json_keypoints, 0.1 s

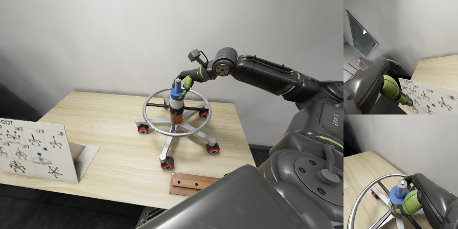R 461 -234 313, 4 49 -87, 100 -10 -1, 53, tips 18 13 125, 24 80 125, 6 83 125, -10 43 56, -22 42 51. L 477 357 463, 41 8 -91, -89 -18 -42, 96, tips 15 8 124, 24 -102 125, 7 -102 125, -10 -40 66, -22 -39 60. Base. Head -25 48. Camera 91 -33 632, 61 -28 -74, -42 -91 0
{"right": {"points": [455.6, -293.4, 417.5, 424.2, -230.6, 313.5, 497.3, -237.8, 312.9], "thumb": [17.7, 13.1, 124.6], "index": [24.2, 80.4, 125.4], "middle": [6.4, 82.8, 125.1], "ring": [-10.1, 43.4, 55.5], "little": [-21.9, 41.8, 50.6]}, "left": {"points": [427.2, 347.3, 571.5, 425.3, 346.8, 438.3, 528.0, 368.0, 486.9], "thumb": [15.2, 8.4, 124.1], "index": [23.6, -102.3, 125.3], "middle": [6.7, -101.9, 125.4], "ring": [-9.8, -40.0, 65.9], "little": [-21.6, -38.7, 59.9]}, "base": [0.0, 0.0, 0.000], "head": [-0.436, 0.837]}

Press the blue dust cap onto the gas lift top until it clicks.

{"right": {"points": [453.2, -292.9, 398.5, 427.4, -231.3, 294.5, 486.1, -237.1, 293.2], "thumb": [20.3, 59.6, 108.6], "index": [21.6, 55.0, 120.3], "middle": [5.4, 58.7, 119.2], "ring": [-10.2, 43.7, 55.3], "little": [-21.2, 41.0, 51.2]}, "left": {"points": [427.4, 347.5, 571.4, 425.3, 346.9, 438.3, 528.0, 368.2, 486.6], "thumb": [15.2, 8.4, 124.6], "index": [23.7, -102.6, 125.9], "middle": [6.6, -102.1, 125.4], "ring": [-9.9, -39.9, 65.8], "little": [-21.2, -39.2, 59.5]}, "head": [-0.434, 0.837]}
